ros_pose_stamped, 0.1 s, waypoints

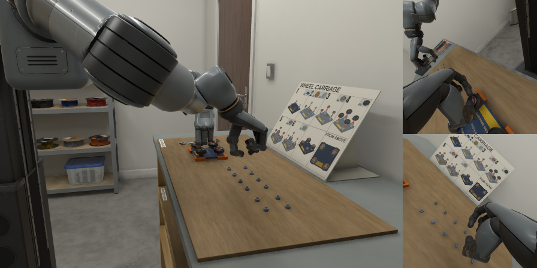R 508 -110 999, 0 0 -100, 98 19 0, 8, tips 17 29 108, 25 64 109, 6 43 75, -13 40 66. L 437 158 950, 2 1 -100, 15 99 1, 1, tips 17 -32 107, 25 -56 109, 6 -45 64, -13 -42 56. Base. Camera 243 -835 1243, 19 95 -23, 98 -19 0
right_pose: {position: {x: 0.5084, y: -0.1100, z: 0.9990}, orientation: {x: -0.635, y: -0.772, z: 0.001, w: 0.000}}
right_gripper: {position: 0.0083}
right_thumb: {thumb_x: 0.0173, thumb_y: 0.0288, thumb_z: 0.1079}
right_index: {index_x: 0.0255, index_y: 0.0637, index_z: 0.1092}
right_middle: {middle_x: 0.0056, middle_y: 0.0435, middle_z: 0.0746}
right_ring: {ring_x: -0.0131, ring_y: 0.0403, ring_z: 0.0664}
left_pose: {position: {x: 0.4370, y: 0.1580, z: 0.9504}, orientation: {x: 0.076, y: 0.997, z: 0.004, w: 0.007}}
left_gripper: {position: 0.0014}
left_thumb: {thumb_x: 0.0170, thumb_y: -0.0324, thumb_z: 0.1071}
left_index: {index_x: 0.0247, index_y: -0.0557, index_z: 0.1093}
left_middle: {middle_x: 0.0056, middle_y: -0.0450, middle_z: 0.0637}
left_ring: {ring_x: -0.0135, ring_y: -0.0420, ring_z: 0.0564}
base: {forward: 0.0000, left: 0.0000, turn_left: 0.000}

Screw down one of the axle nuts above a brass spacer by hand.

right_pose: {position: {x: 0.5101, y: -0.1095, z: 0.9976}, orientation: {x: -0.635, y: -0.772, z: 0.002, w: 0.001}}
right_gripper: {position: 0.0086}
right_thumb: {thumb_x: 0.0166, thumb_y: 0.0281, thumb_z: 0.1080}
right_index: {index_x: 0.0249, index_y: 0.0638, index_z: 0.1091}
right_middle: {middle_x: 0.0056, middle_y: 0.0435, middle_z: 0.0747}
right_ring: {ring_x: -0.0133, ring_y: 0.0406, ring_z: 0.0655}
left_pose: {position: {x: 0.4385, y: 0.1556, z: 0.9484}, orientation: {x: 0.415, y: 0.910, z: 0.001, w: 0.006}}
left_gripper: {position: 0.0000}
left_thumb: {thumb_x: 0.0183, thumb_y: -0.0411, thumb_z: 0.1038}
left_index: {index_x: 0.0237, index_y: -0.0456, index_z: 0.1032}
left_middle: {middle_x: 0.0056, middle_y: -0.0451, middle_z: 0.0640}
left_ring: {ring_x: -0.0133, ring_y: -0.0415, ring_z: 0.0566}
base: {forward: 0.0000, left: 0.0000, turn_left: 0.001}
